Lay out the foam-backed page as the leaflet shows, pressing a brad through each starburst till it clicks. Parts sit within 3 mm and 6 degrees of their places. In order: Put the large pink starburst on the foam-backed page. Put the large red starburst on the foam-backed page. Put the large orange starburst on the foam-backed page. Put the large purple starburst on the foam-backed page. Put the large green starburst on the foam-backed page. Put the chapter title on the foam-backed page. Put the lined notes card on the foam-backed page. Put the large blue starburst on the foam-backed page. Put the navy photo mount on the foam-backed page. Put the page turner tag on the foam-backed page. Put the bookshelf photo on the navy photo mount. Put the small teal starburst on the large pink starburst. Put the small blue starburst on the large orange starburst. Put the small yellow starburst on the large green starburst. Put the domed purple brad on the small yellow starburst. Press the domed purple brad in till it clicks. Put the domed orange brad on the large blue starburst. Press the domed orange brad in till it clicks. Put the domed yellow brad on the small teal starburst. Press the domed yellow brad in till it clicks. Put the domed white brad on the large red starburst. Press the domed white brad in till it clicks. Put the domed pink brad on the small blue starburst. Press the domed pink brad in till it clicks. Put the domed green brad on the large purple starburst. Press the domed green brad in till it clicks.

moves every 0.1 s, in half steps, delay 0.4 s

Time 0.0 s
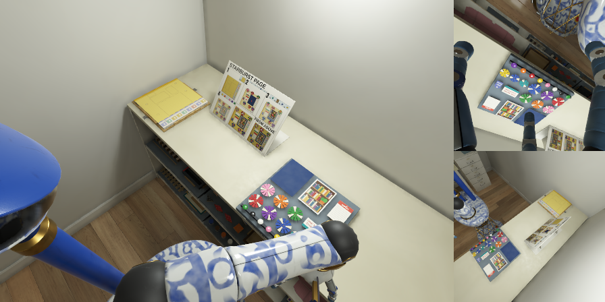C552 R546676287499600500426499567142t500418647i571541647m429541647e469600264

hold
B502503499
B506512497
B512523495
B518533492
B523543490
B526550488
B529555487
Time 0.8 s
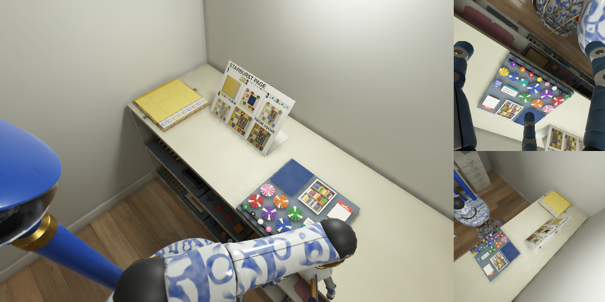C552 R545676290499600501426499568142t500418647i571541647m429541647e469600266

B531557486
B531558486
B528554487
B525549489
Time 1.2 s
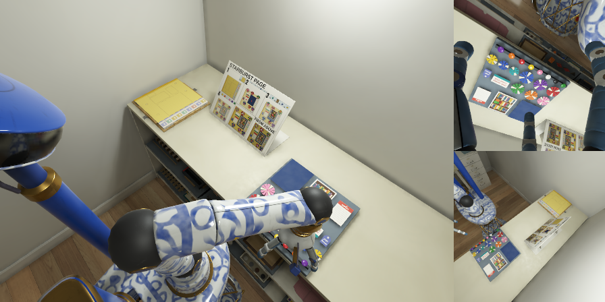C552 R538676308499600500428499570142t500418647i571541647m429541647e462600284

B521540491
B517531493
B511520495
hold
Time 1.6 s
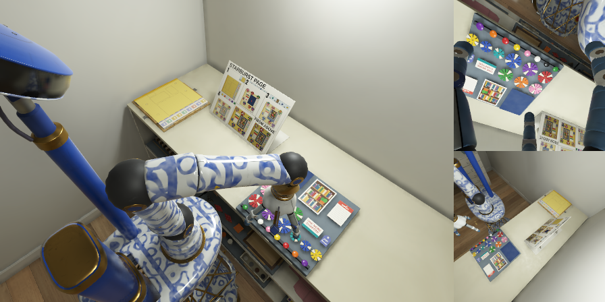C552 R530676330499600500431499573142t500418647i571541647m429541647e454600309

hold
hold
hold
hold
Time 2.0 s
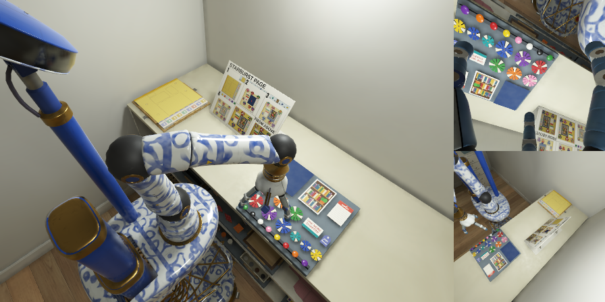C552 R527676341499600500433500574142t500418647i571541647m429541647e449600324

hold
R504514512500504500500t500503500i497499500m503498500
R507532528500510500500t500509500i493496500m507496500
R513554545500516500500t500512500i490494500m510494500
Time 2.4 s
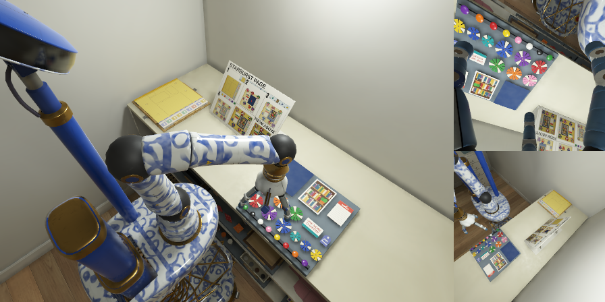C552 R527676341499600500433499574142t500418647i571541647m429541647e449600324

R516570557500520500500t500510500i491494500m509495500
R519578566501524498500t500508500i491495500m509495500
R519584571501526498500t500506500i491495500m509495500
R519586571501526498500t500505500i491495500m509495500
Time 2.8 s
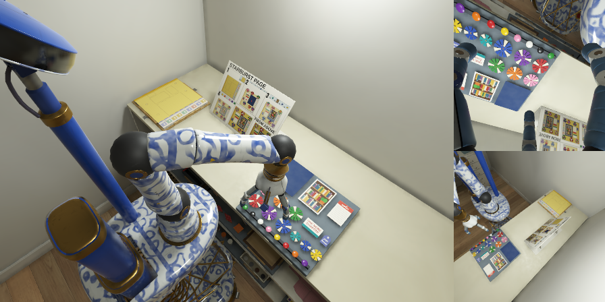C552 R528680343499600500435499576140t500422647i567539647m433539647e451600326

R522586570501524498500t500506500i491495500m509495500
R522584570501524498500t500507500i491495500m509495500
R519584571501526498500t500508500i491494500m509494500
R519578566503524499500t500508500i490494500m510494500
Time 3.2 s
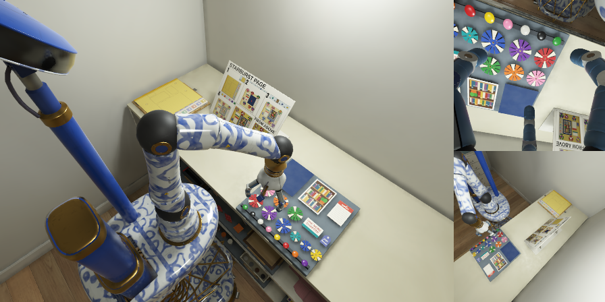C552 R532696356499600500449500586114t500434647i556532647m444532647e461599340

R517570559503522497500t500508500i496498500m504498500
R513556545501518496500t500508500i496498500m504498500
R509538533501512498500t500508500i497498500m503498500
R507518517t500504500
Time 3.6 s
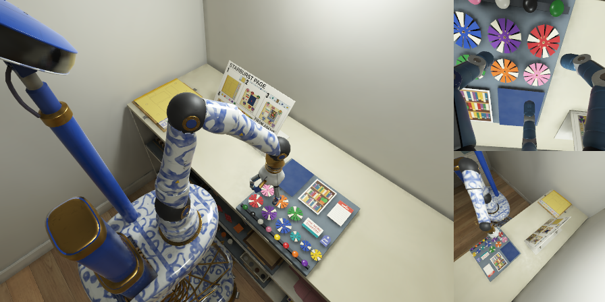C552 R537716373499600499467501594089t500444647i544525647m456525647e473603360

R502506505t500505500
Rt500506499i492496498m508495498
Rt500502500i499500500m501500500
Ri501501500m499501500
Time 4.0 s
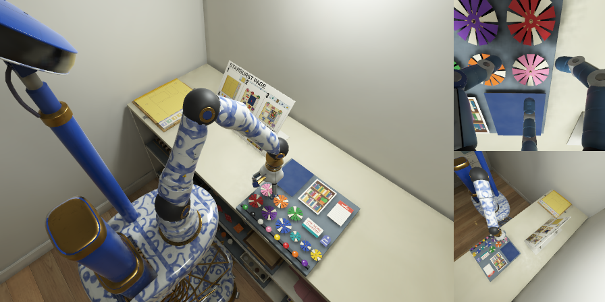C552 R540726382500600499477501597076t500452647i539523647m461523647e480609372

Rt500499500
R501508503i502501500
R504522506502500501500
R504528506
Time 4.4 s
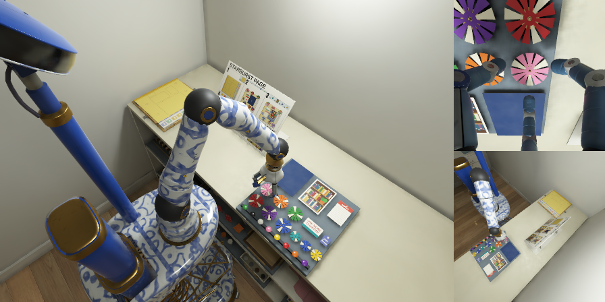C552 R540727382500600500478500598066t500458647i534520646m466520646e481610372

R503526503e514512516
R500518500e508510513
R500508500
hold
